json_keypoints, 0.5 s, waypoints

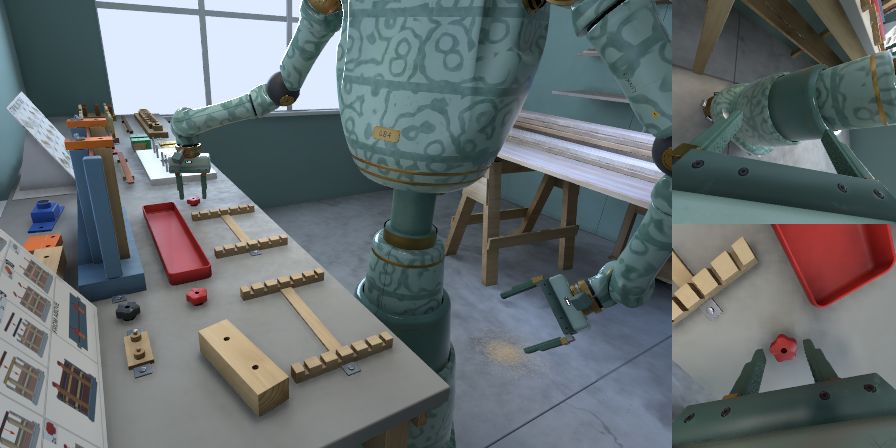R 178 -637 834, 0 0 -100, 79 -62 0, 53. L -7 276 739, 30 -72 -62, -45 -68 58, 110. Base. Camera 814 428 1258, -72 -58 -39, -64 77 4
{"right": {"points": [178.0, -637.2, 953.6, 149.3, -614.7, 833.6, 206.5, -659.8, 833.6]}, "left": {"points": [-42.5, 363.2, 813.2, -36.4, 232.0, 776.0, 22.4, 320.5, 701.1]}, "base": [0.0, 0.0, 0.000]}

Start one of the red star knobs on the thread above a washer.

{"right": {"points": [177.5, -636.6, 939.2, 148.8, -614.4, 819.2, 206.0, -659.5, 819.3]}, "left": {"points": [-42.4, 363.3, 813.2, -36.2, 232.1, 776.0, 22.6, 320.6, 701.0]}}
